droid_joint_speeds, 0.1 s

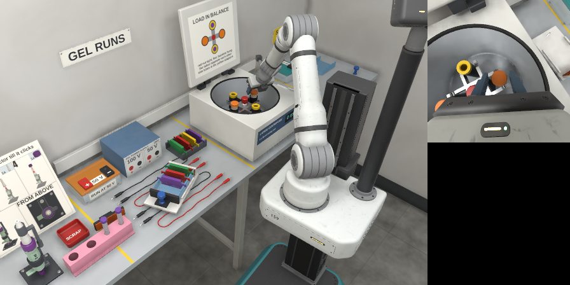R joints 134 35 106 50 10 118, -362 -486 176, -28 -48 -83, -87 49 1, 47. Torso joints 537. Base. Camera 961 316 1117, -61 -48 -63, -62 78 0

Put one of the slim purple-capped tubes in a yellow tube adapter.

[-0.01, -0.12, 0.00, -0.43, 0.10, 0.42, 0.57, 0.000, 0.000, 0.000, 0.00]
